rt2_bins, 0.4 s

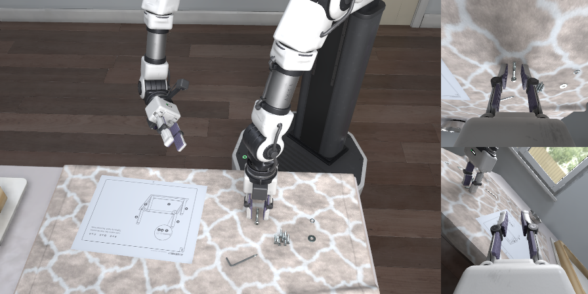R 643 65 860, 38 93 0, 66 -27 71, 26. L 587 299 760, 9 8 -99, -67 74 0, 26. Camera 1017 666 1598, -44 -51 -74, -74 67 -2

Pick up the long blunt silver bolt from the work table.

0 128 128 128 128 128 128 185 129 128 130 128 128 128 212
